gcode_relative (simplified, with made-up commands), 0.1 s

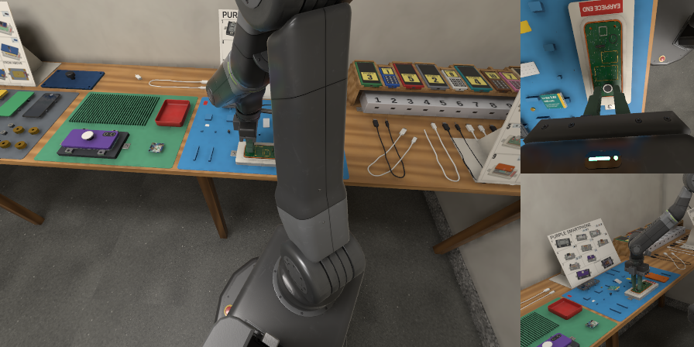R 320 317 44, 0 0 -100, -90 -44 0, 20. Base. Camera -106 38 597, 51 29 -81, 50 -87 0

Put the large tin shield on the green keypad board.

G91 G1 X8.7 Y1.7 Z5.5 A0.0 B-1.1 C5.6 S28.4
